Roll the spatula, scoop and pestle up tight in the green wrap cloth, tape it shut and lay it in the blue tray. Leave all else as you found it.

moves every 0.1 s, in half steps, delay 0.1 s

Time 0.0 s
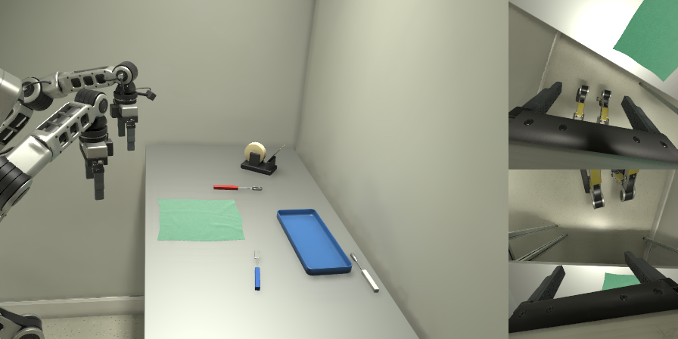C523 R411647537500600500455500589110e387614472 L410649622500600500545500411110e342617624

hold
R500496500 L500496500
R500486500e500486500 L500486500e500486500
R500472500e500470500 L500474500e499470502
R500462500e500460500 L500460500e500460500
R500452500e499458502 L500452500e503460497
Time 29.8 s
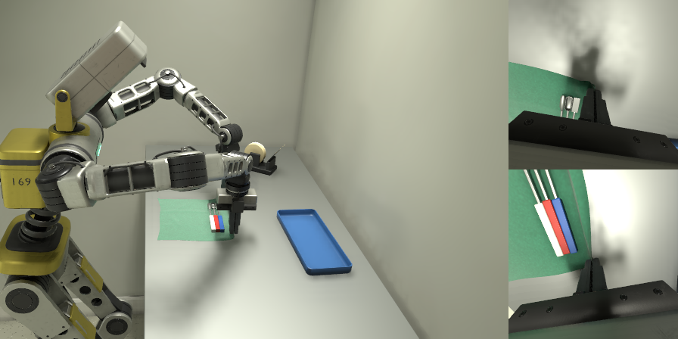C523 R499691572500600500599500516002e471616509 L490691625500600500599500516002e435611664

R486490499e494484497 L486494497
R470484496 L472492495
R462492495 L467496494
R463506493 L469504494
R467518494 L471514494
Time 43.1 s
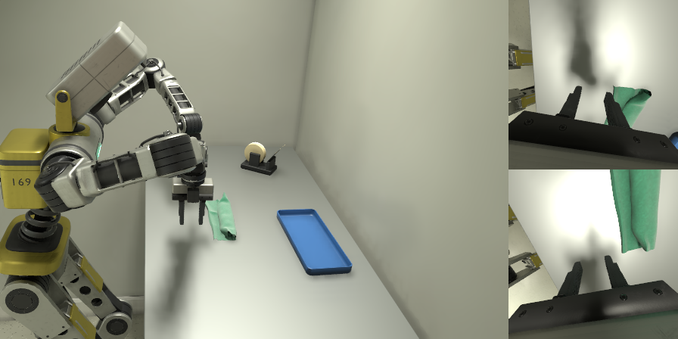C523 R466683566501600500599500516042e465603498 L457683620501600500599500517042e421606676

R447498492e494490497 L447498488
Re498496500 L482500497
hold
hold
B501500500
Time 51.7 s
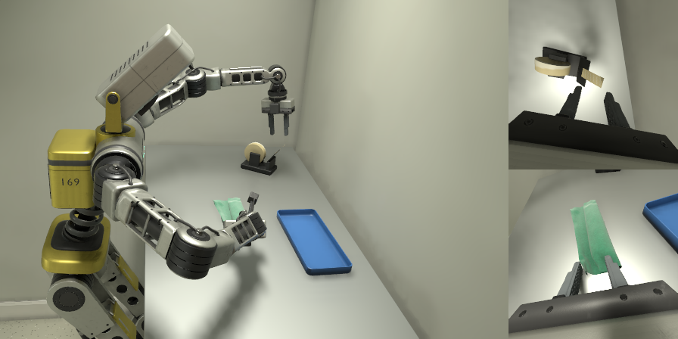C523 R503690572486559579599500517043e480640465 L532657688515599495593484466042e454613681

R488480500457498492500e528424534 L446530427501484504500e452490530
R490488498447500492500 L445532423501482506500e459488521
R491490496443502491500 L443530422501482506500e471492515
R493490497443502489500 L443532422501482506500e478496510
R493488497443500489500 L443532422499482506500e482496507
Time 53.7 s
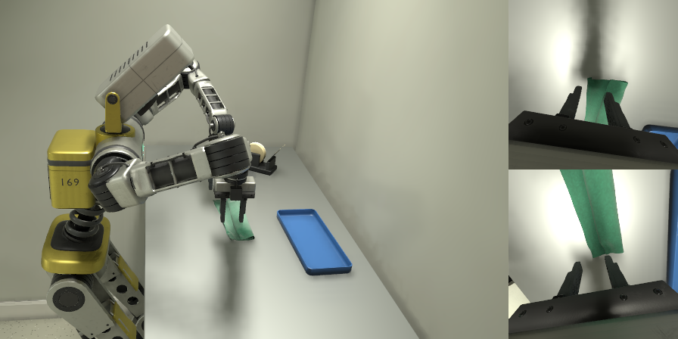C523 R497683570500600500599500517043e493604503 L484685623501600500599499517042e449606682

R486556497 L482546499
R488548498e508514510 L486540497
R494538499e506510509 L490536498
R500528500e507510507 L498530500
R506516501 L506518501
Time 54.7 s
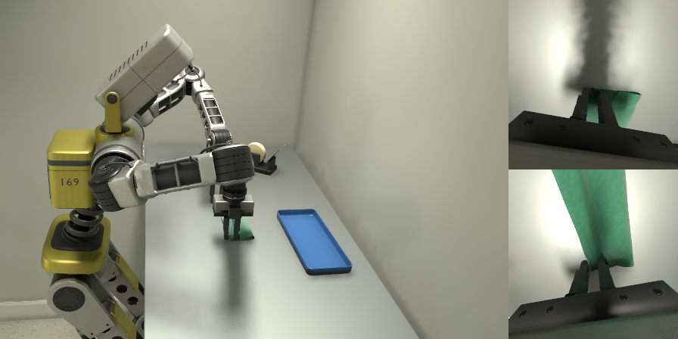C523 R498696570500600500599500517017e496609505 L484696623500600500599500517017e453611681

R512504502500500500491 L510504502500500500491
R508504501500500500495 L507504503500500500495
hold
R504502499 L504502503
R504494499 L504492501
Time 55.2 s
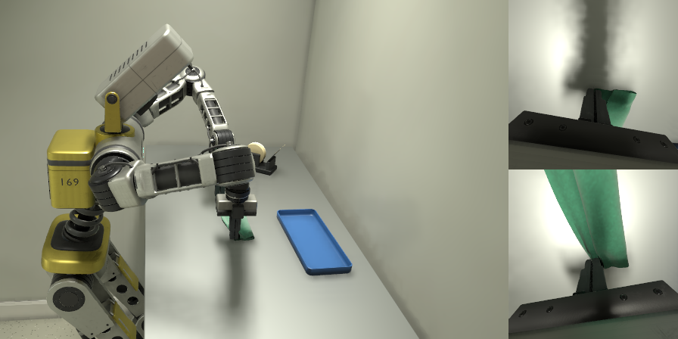C523 R500695571500600501599500517002e496609505 L485696623501600500599499517002e453611681

R502484498 L502480500
R500484500 L502482500
hold
hold
hold
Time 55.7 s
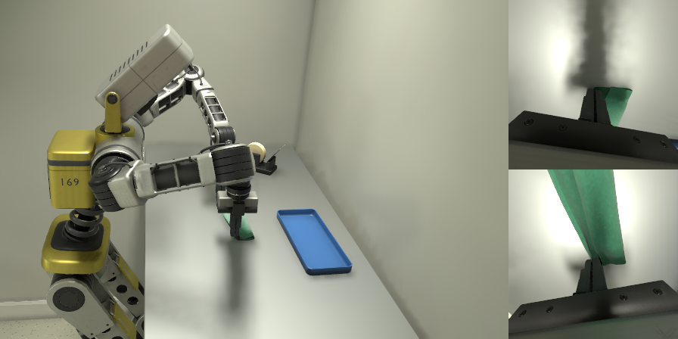C523 R500693571500600500599500517002e496608505 L486693623500600500599500517002e452610681

R506496499 L508488501e499488496
R512490500 L515476505
R514490501 L523476506
R514494501 L529484507
R516500501 L533494506
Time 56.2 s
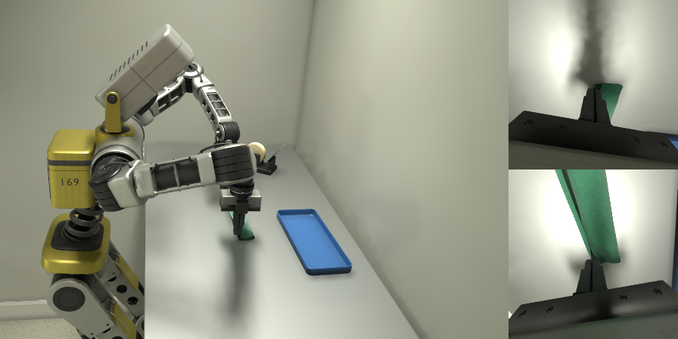C523 R503691571500600500599500517002e496608504 L490688624500600500599500517002e452608681

R516504503 L533504506
R516508503 L531512506
R516510503 L528518505
R514512501 L524524502
R512512500 L520526504
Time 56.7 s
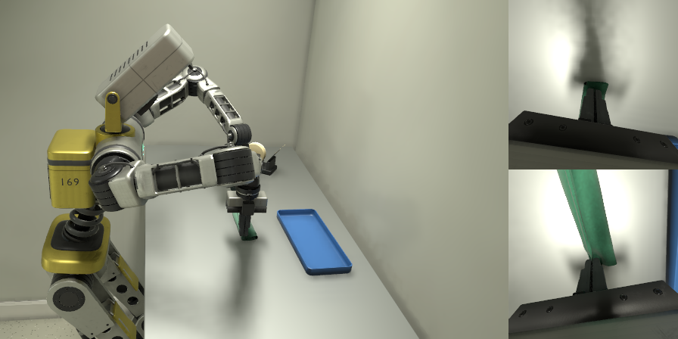C523 R507693572500600500599500517002e497610505 L498691626500600500599500517002e455611679

R508510501 L512520502
R504508501 L506512501
R504506501 L504506503
R508504501498500500513 L506504503502500500513
R510502500 L509504504
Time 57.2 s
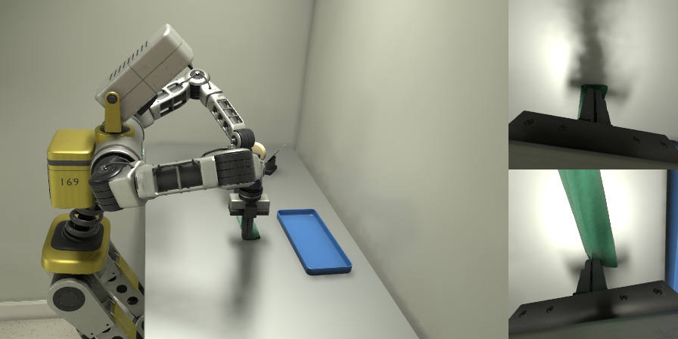C523 R509695572500600500599500517002e497611506 L501694626501600500599499517002e458613678

R512502500500500500500 L512502502
R512500502 L512498502
R510498502 L510498502
R506498501 L506500501
hold
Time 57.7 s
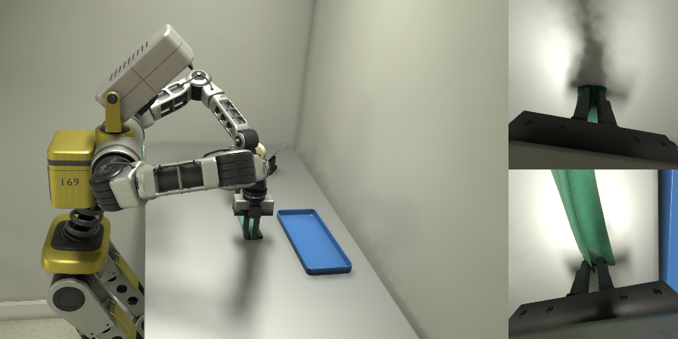C523 R512695572500600500599500517015e498612507 L504695627500600500599500517015e459613677

hold
R499486504504500501500
R497474507512500502500
R495478513522500504500
R494492519529500506500e494512458
R494500521535500507500
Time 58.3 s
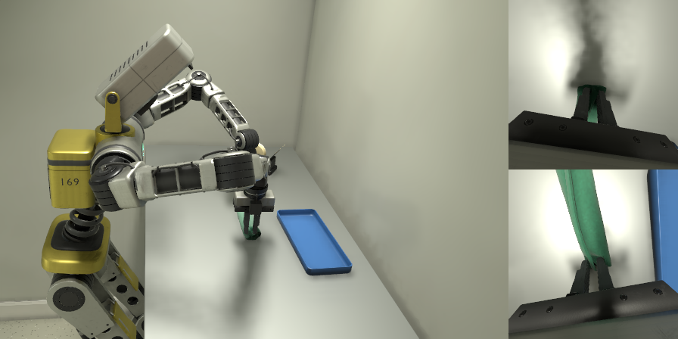C523 R511691574498599512599500517015e497613500 L504695627500600500599500516015e459614677

R494498521535500507500
R496498520535500507500
R496498520535500507500
R494498519538500505500
R494496519536500505500
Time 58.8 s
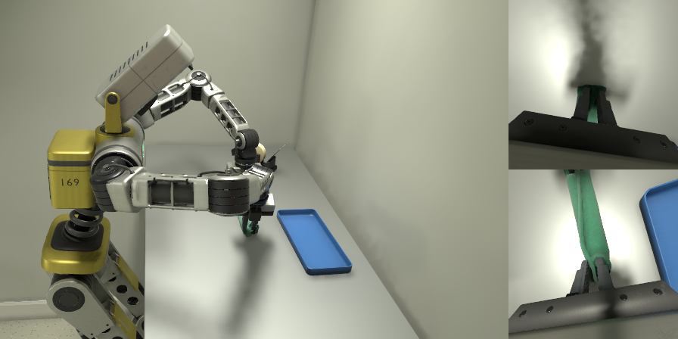C523 R510690580493591541599500517015e495621490 L504695627500600500599500516015e459614677

R494496519535500507500
R496496520535500507500
R496496520535500507500
R497496518533500506500
R506498511522500504500
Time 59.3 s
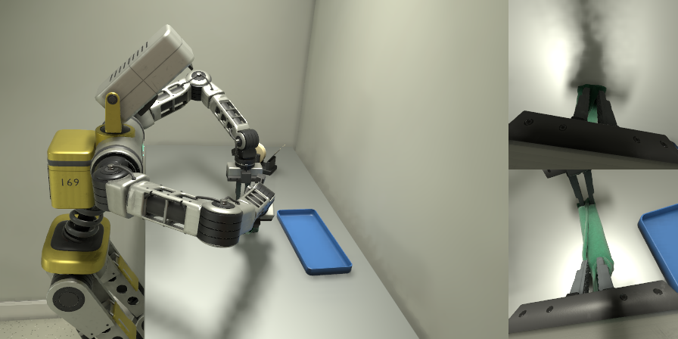C523 R509689585488571569599500517015e492633481 L504695627500600500599500517015e459614677

R513500507
R511500504
R509502504
R506506501
R502506500
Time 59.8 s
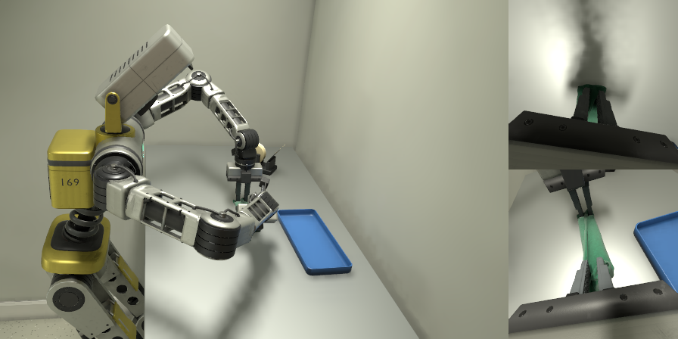C523 R511689587487564576599500517015e492639480 L504695627500600500599500517015e459614677

hold
hold
R500502500
hold
R500504500
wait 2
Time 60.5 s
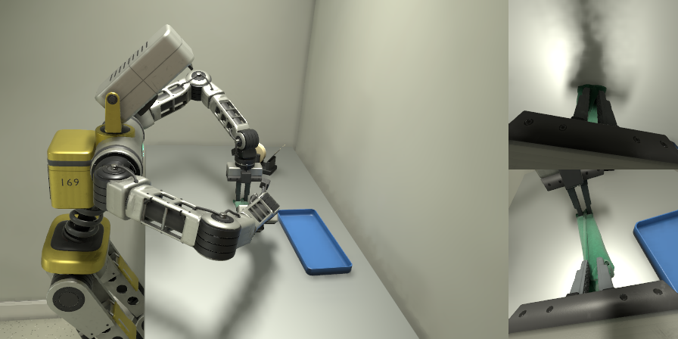C523 R511690587487564576599500517015e492639480 L504695627500600500599500517015e459614677

hold
R500502500 L500502500
R500504500 L500504500
hold
L502500500500500502506
L502492500
L500482500e496486497
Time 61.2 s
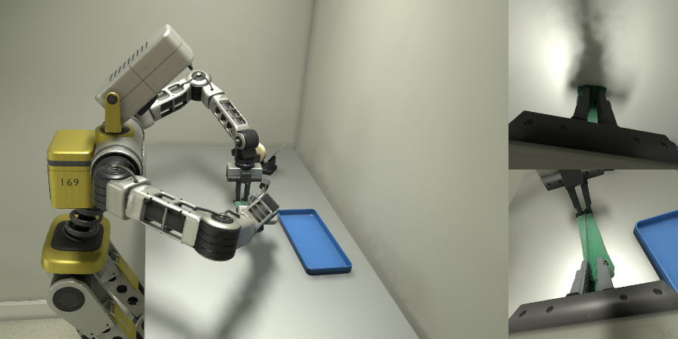C523 R511690587487564576599500517015e492639480 L504695627500600500599500517021e459614677

L500472500
L500466498500500500509
L500456500
L500452500
L500470500
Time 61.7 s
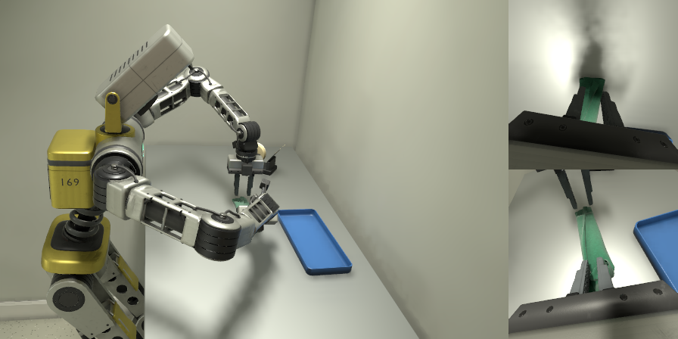C523 R511690587487564576599500517015e492639480 L504686627500600500599500517030e457610677

hold
hold
hold
L515488531500464502515
L529474562497428504500
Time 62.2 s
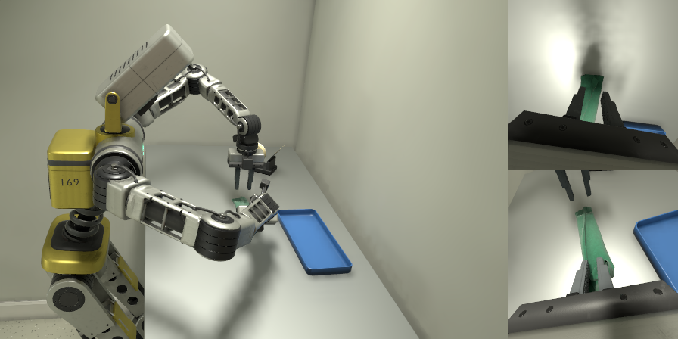C523 R511690587487564576599500517015e492639480 L504682627499600500598501520030e456608677

L535468574497416504500e479490514
L533468571497416506500e482488509
L534468569495416503500e486492508
L533470571495418503500
L535470572495418503500
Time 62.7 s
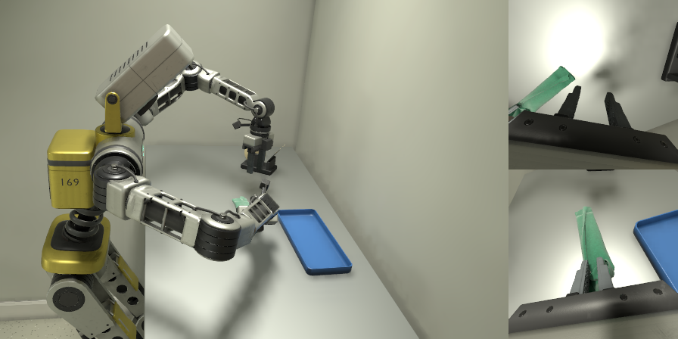C523 R511690587487564576599500517015e492639480 L513674647497600494554506584045e451606680

L535470572496416501500e496512509
L537468572496416501500
L537470572496418501500
L538470570496418499500
L537470572496418497500
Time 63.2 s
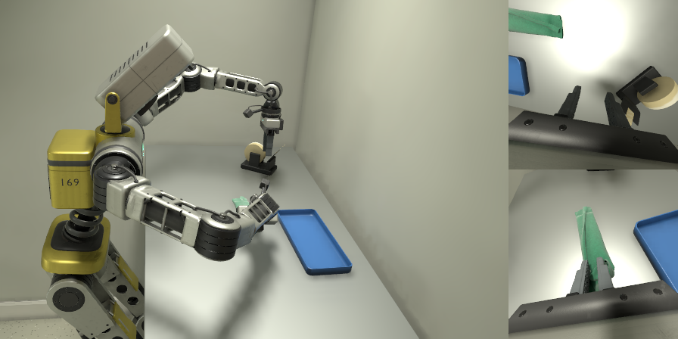C523 R511690587487564576599500517015e492639480 L524665667502599489477512597045e451608682

L537470574496418497500e511512496
L537470572497416495500e516510493
L537470574497416495500e524502482
L536470570499424496500
L523484541498452498500
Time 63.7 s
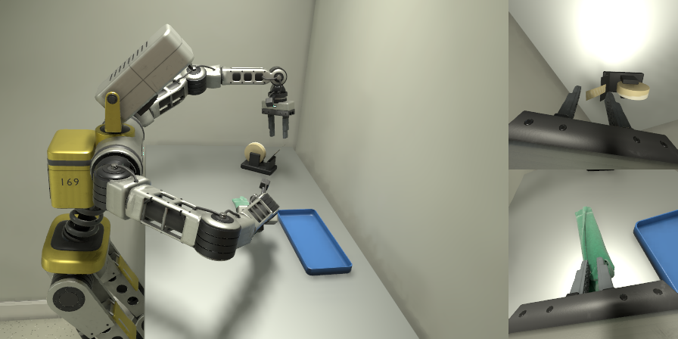C523 R511690587487564576599500517015e492639480 L534655689515599492412517545045e457610677

L508496514500484498500
hold
hold
L507530497500498500500
L511558496500494500500
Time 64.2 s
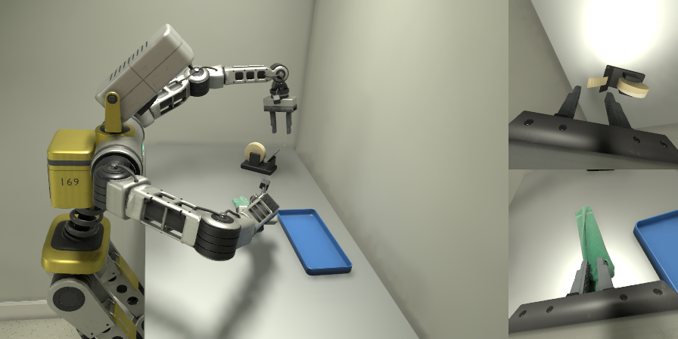C523 R511690587487564576599500517015e492639480 L535655691516598493409518538045e457610677

L511564498500494500500
L509550498
L504530499
L502512500
hold
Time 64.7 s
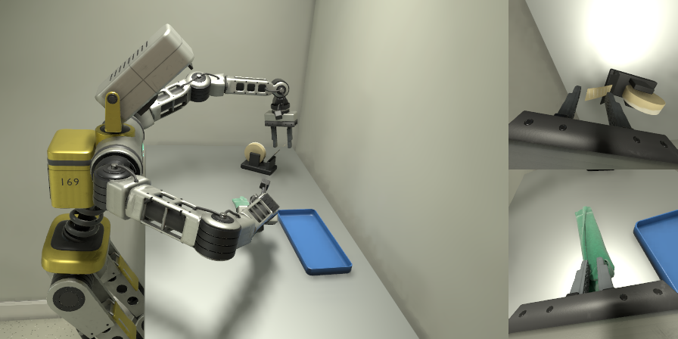C523 R511690587487564576599500517015e492639480 L538668690516598494408518535045e458615678

hold
L502500498500500500460
L502500498500500500460
L500500500500500500470
hold
hold
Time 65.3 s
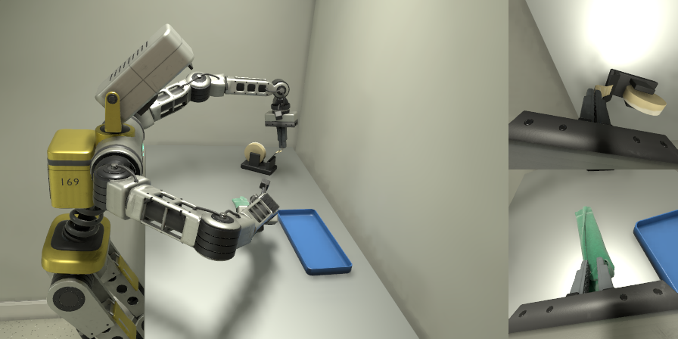C523 R511690587487564576599500517015e492639480 L538668690516598494408518535002e458615678

hold
L491492502
L482484507
L480480508
L480478508
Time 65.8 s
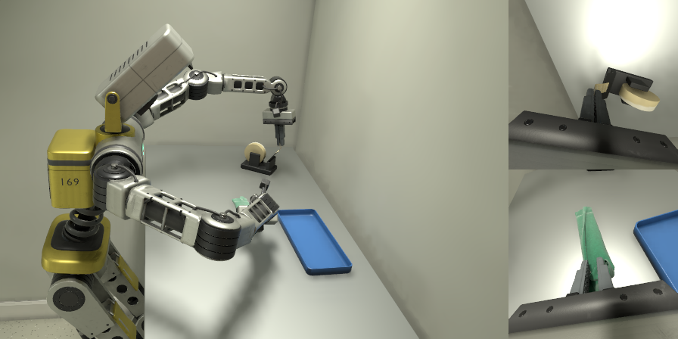C523 R511690587487564576599500517015e492639480 L535666691517598494408518535002e456614680

L480468507
L480452507
L483442505
L484442499502498502500
L483470460504490513500
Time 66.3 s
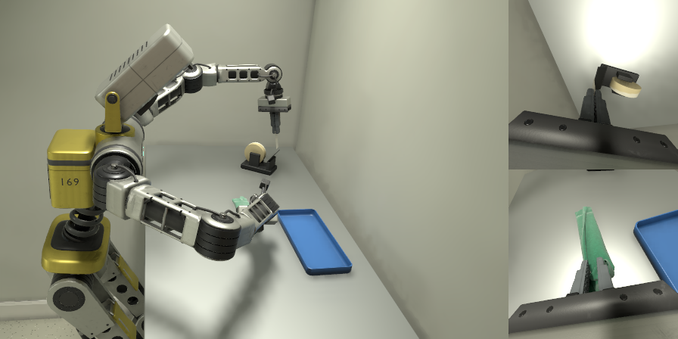C523 R511690587487564576599500517015e492639480 L530654693517598494408518535002e451609682

L481500417508482524500
L480514399509478530500
L480516399507478530500
L479516396505478529500
L479514396505476529500
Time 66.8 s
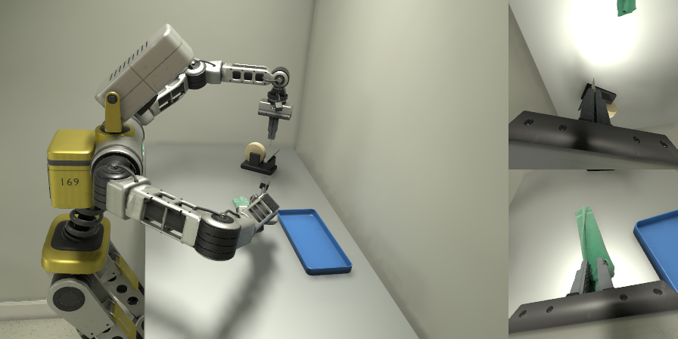C523 R511690587487564576599500517015e492639480 L525655670494600501402494518002e455604675

L479512394503476529500
L479512394500478531500
L479512394498478530500
L479510394498476530500
L479510392496476530500
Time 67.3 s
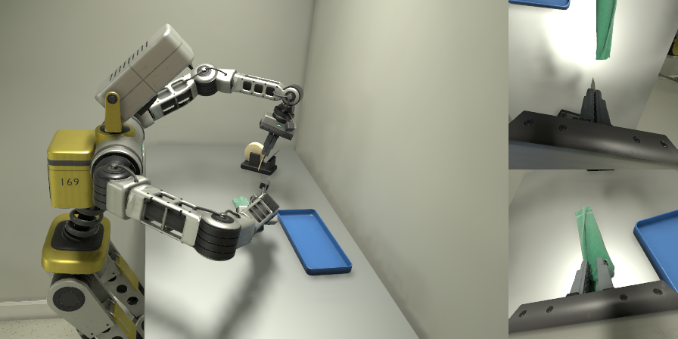C523 R511690587487564576599500517015e492639480 L518658638464593498407464494002e468605658

L481510393496478530500
L481510393494478529500
L479512392493476529500
L481520397493478527500
L485536406493480525500
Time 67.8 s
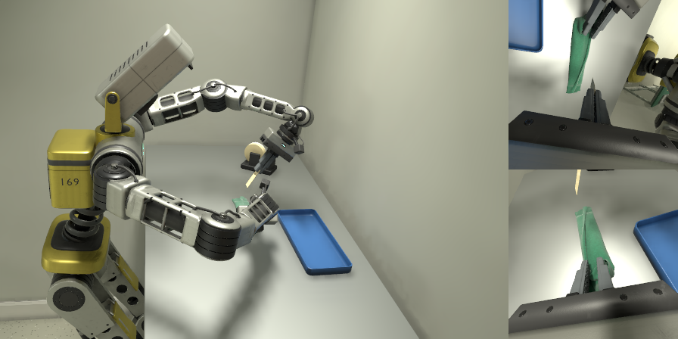C523 R511690587487564576599500517015e492639480 L513662608442579483424439478002e477614642

L491564439495486515500
L497584475497494506500
L499558496498498502500
L500520498
L500502500
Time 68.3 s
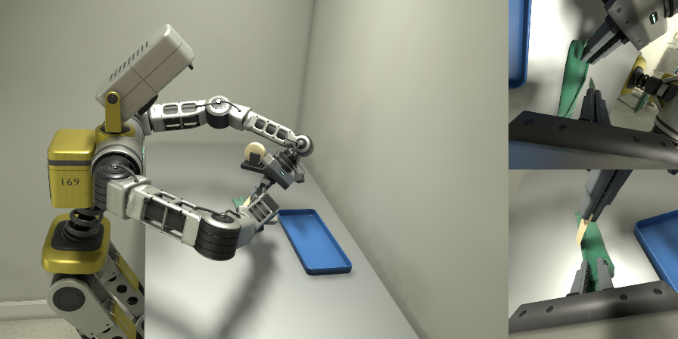C523 R511690587487564576599500517015e492639480 L511676600437574477430433475002e480623639

hold
hold
hold
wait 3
L500522500
L500542500
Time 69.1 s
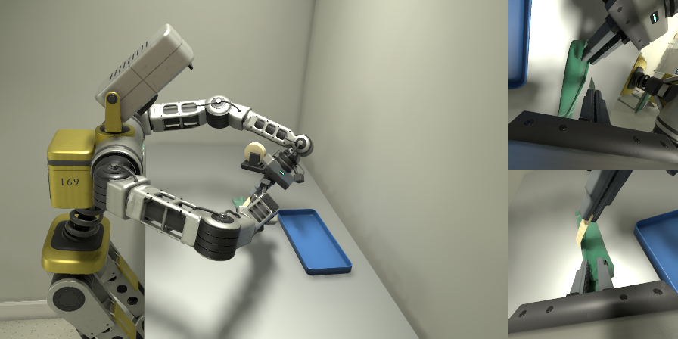C523 R511690587487564576599500517015e492639480 L511677600437574477430433475002e480624639

L502544500
L508536501
L511532504502500498500
L513528505503500494500
L509524504507500485500
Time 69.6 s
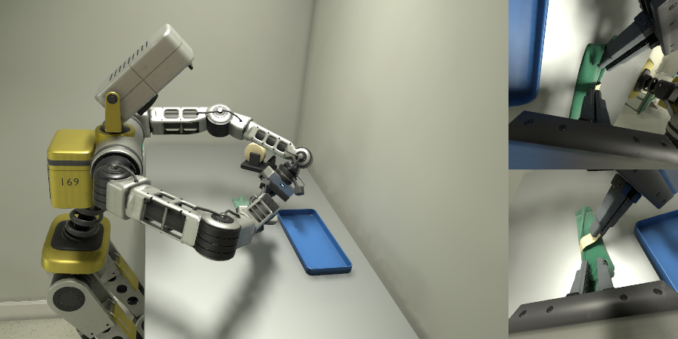C523 R511690587487564576599500517015e492639480 L513687600438575478429434475002e481630637

L504520503509500473500
L502514500510500467500
L502510500513500466500e482440529
L502508500513500466500
L502506500510500469500
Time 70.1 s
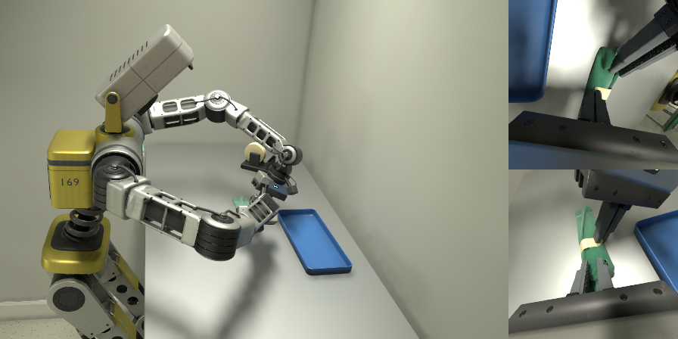C523 R511690587487564576599500517015e492639480 L514692600463592487413461469002e477617645

L504506501505500483500
L507506503501498494512
L509506504
L511506504500500500520
L511506504
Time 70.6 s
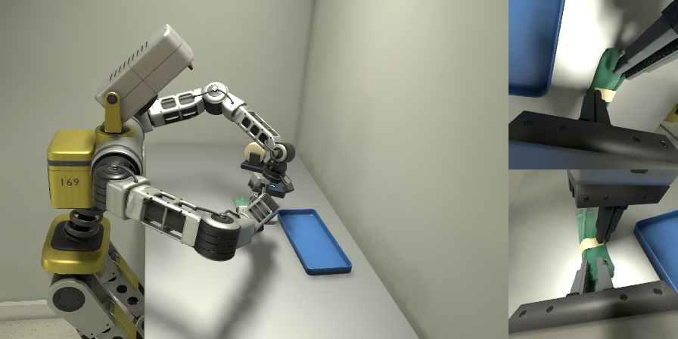C523 R511690587487564576599500517015e492639480 L516692601471595489410469468002e476615646

L511506504502500500531
L509506504
hold
hold
hold
hold
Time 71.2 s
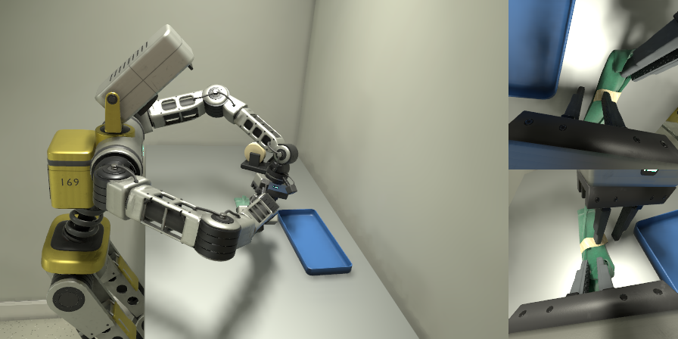C523 R511690587487564576599500517015e492639480 L517693602471595490411469468033e477616645

hold
L507478503
L511458504500502498500
L498458498503508486500
L479474492507512475500
L464484487510516467500
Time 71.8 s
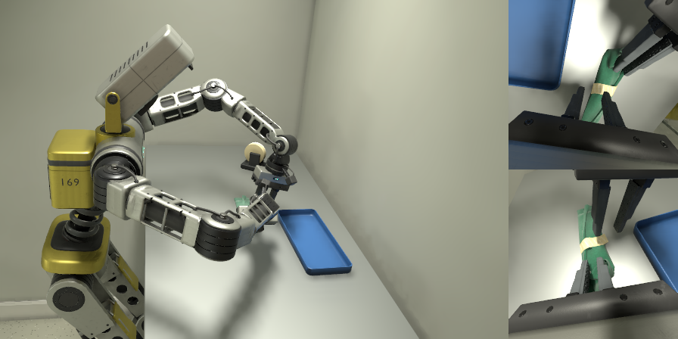C523 R511690587487564576599500517015e492639480 L518686602478597492407476471033e475611646

L458494484511518465491
L470512488507514475500
L483530493503508486500
L494538497
L498536498
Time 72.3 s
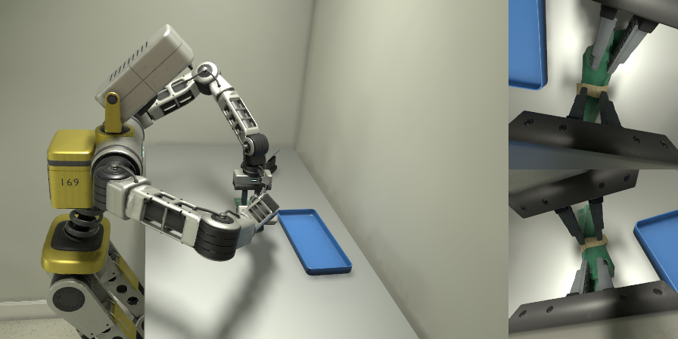C523 R511690587487564576599500517015e492639480 L510689599500600500402500481024e469599648

L500522500
L500504502
L500490502
L500476500500500500533
L500476500
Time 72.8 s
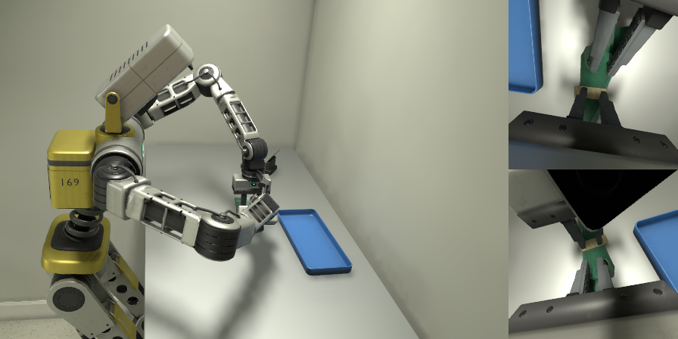C523 R511690587487564576599500517015e492639480 L510691599500600500402500481029e470601647

L500490500
L502510500
L502524500
L500528500
L500524500500500500491
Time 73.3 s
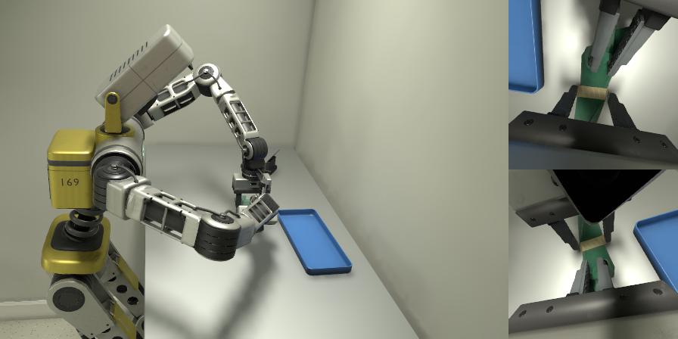C523 R511690587487564576599500517015e492639480 L510692599500600500402500481057e470600647

hold
L500502500500500500511
L500496500
L500490500
L500474500
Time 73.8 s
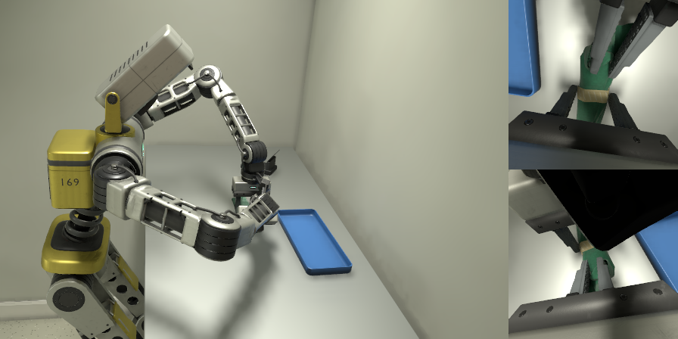C523 R511690587487564576599500517015e492639480 L510693599500600500402500481059e471602647

L500458500
L500454500
L500460500
L500478500
L502494500
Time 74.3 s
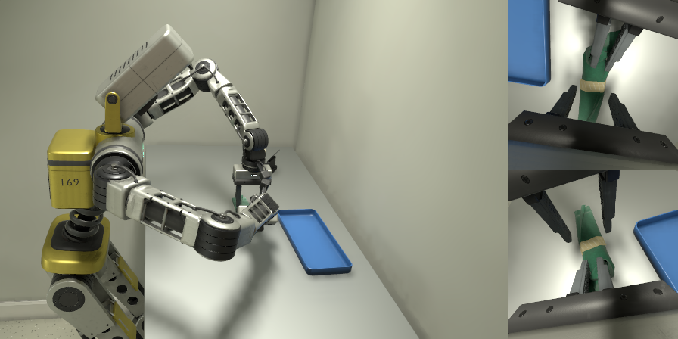C523 R511690587487564576599500517015e492639480 L510683599500600500402500481059e468597648

hold
hold
hold
L500500500
hold
hold
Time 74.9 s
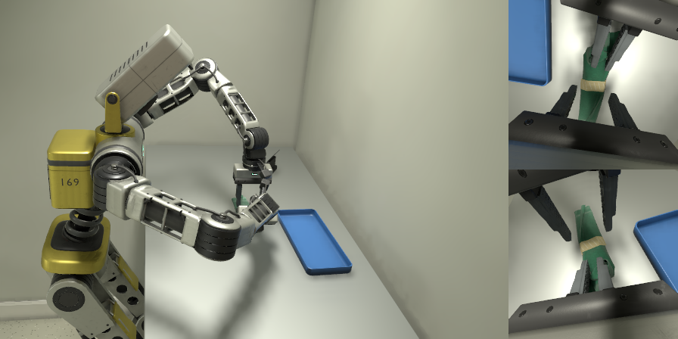C523 R511690587487564576599500517015e492639480 L510683599500600500402500481059e467597648

hold
hold
hold
hold
hold
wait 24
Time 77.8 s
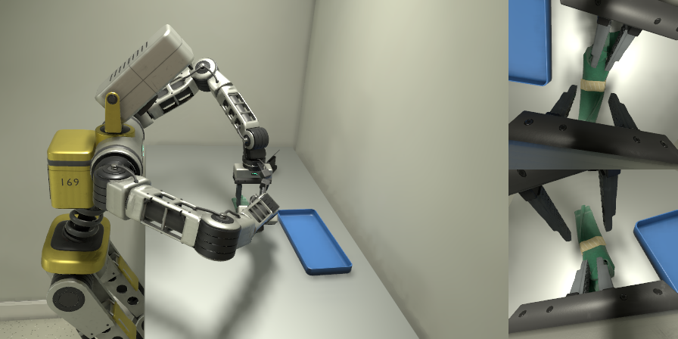C523 R511690587487564576599500517015e492639480 L510683599500600500402500481059e467597648

hold
hold
hold
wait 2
R500502498498500500500 L499500506500500500507
R500498490488500498500 L491502537500498500500
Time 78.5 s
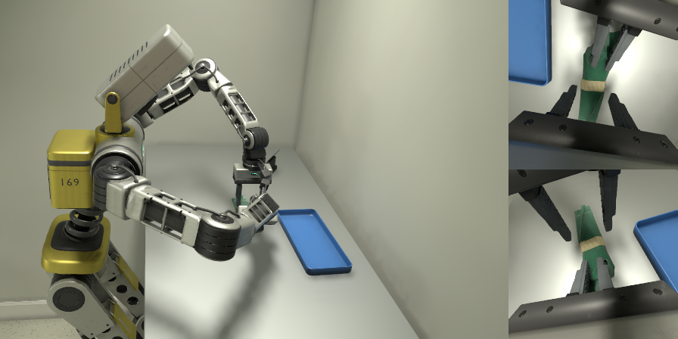C523 R511690587487564575599500517015e492639480 L510683599500600500402500481061e467597649

R499494482476500496500e506450511 L482502572500494500500
R500496480469500494500 L476504587500492500500
R502500478466500496500 L475504589500494500500
R505502474466500496500 L478504587500494502500
R505504474465500493500 L479502580500494502500e461514566
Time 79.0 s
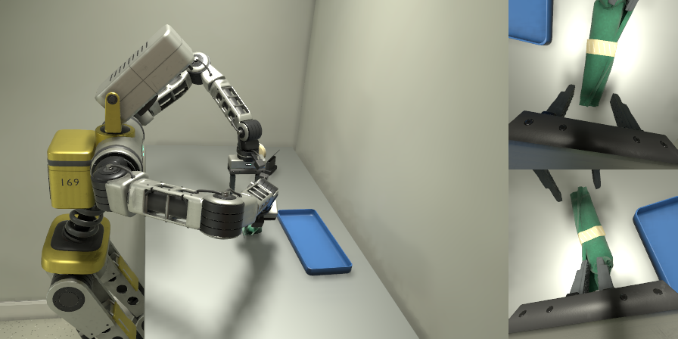C523 R512690581490583555599500517015e494626485 L504684621500600499403500476066e457596666

R503506474465500493500 L485502548502496500500e475516544
R503508474465500493500 L495502517
R506512471465500493500
R508512469467500494500
R509510465467500494500
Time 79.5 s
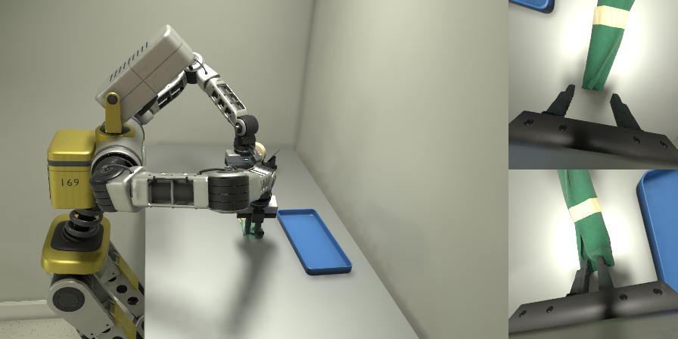C523 R513692574496596528599500517015e495618492 L502684628500600500403500474066e454598672

R508510459468500496500
R508508457470500496500
R508506459474500495500
R505502474484500497500
hold
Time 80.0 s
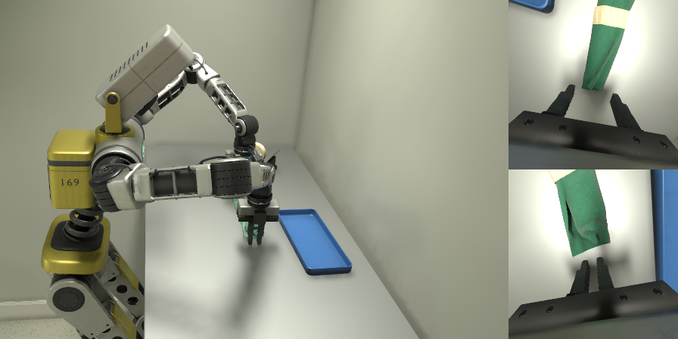C523 R515694563500600500599500517015e496613498 L502684628500600500403500474066e454598671

hold
hold
R513466507500492500485e497482507 L500524502500500500497e508524512
R525434517500484500500 L499548504500500500497e515540517
R517440542500486500500 L499556506
R498464563500492500500 L500546502e513530506
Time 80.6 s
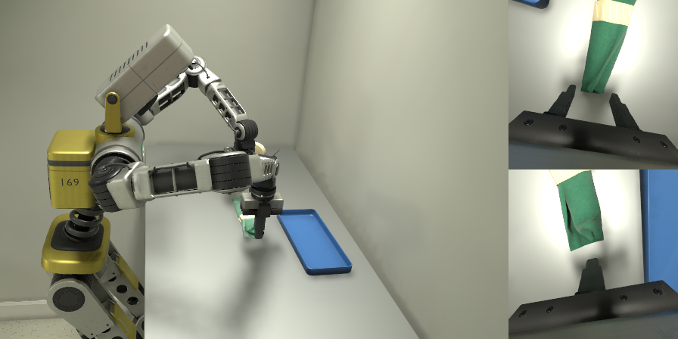C523 R518687564500600500597500522000e495609500 L502689628500600500403500474063e456602673

R485482579 L500528500e509526508
R481498582 L500510500500500500471e502518509
R485522560 L498502500
R491538535 L498502500500500500490
R499538506 L500502500500500500490
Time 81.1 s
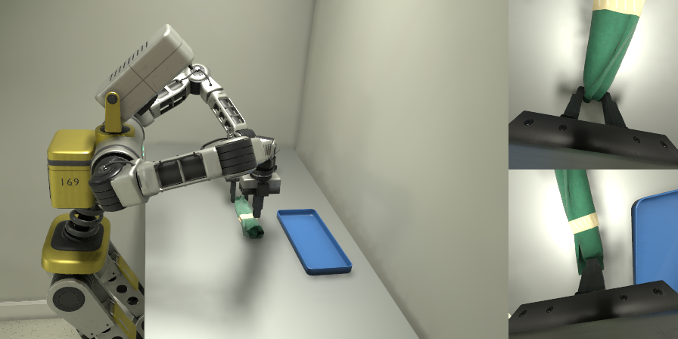C523 R515684583500600500597500526000e497609516 L502696628500600500403500474034e458608675

R505530483 L502502502500500500490
R507520471 L502502502500500500490
R508514469 L500502502500500500493
R507514473 L500502502500500500493
R506516479
